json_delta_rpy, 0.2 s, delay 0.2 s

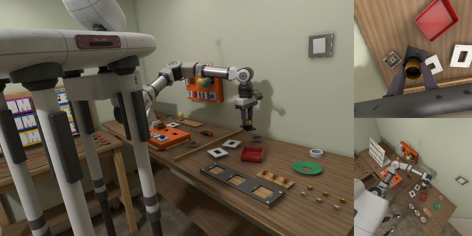R 613 -391 133, 1 0 -100, -93 37 -1, 33. Base. Camera -395 -673 465, 80 54 -26, 53 -84 -13

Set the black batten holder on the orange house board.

{"arm": {"position": {"x": -4.0, "y": 58.5, "z": -1.9}, "rotation": {"roll": 0.0, "pitch": 0.1, "yaw": 2.8}, "grip": 0.19}}
